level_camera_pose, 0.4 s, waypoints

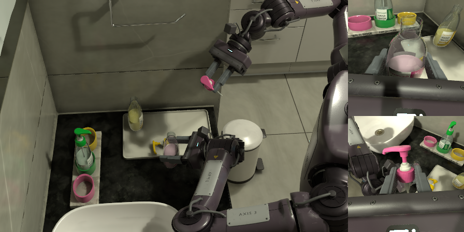R 105 893 948, -59 53 -60, -71 0 70, 30. L -14 1111 891, -90 33 30, 31 0 95, 65. Base. Camera 2014, 0 73 68, 100 0 0
R526723487441553440429500570030 L496778473410533530531500595065 B500500500

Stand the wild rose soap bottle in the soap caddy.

R520725464455511411411500545000 L514778460418534546549500587055
